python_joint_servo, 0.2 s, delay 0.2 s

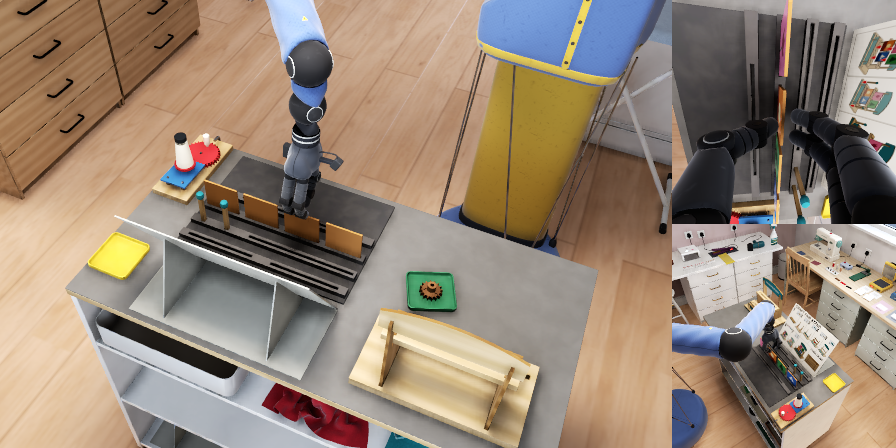R joints 106 51 -123 104 -63 -1 140, 773 -375 978, 12 1 -99, 99 4 12, 14, tips 0 -19 176, 15 18 178, -15 18 178. Torso joints 803. Base. Camera 1704 129 2095, -61 -27 -74, -44 90 3
arm.servo_j([1.854, 0.885, -2.148, 1.822, -1.105, -0.011, 2.438])
arm.gripper.move(0.014)
arm.move_thumb(0.000, -0.019, 0.176)
arm.move_index(0.015, 0.018, 0.178)
arm.move_middle(-0.015, 0.018, 0.178)
torso.move(0.803)
base.move(0.000, 0.000, 0.000)

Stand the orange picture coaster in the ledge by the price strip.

arm.servo_j([1.834, 0.888, -2.148, 1.819, -1.086, -0.031, 2.433])
arm.move_index(0.015, 0.017, 0.178)
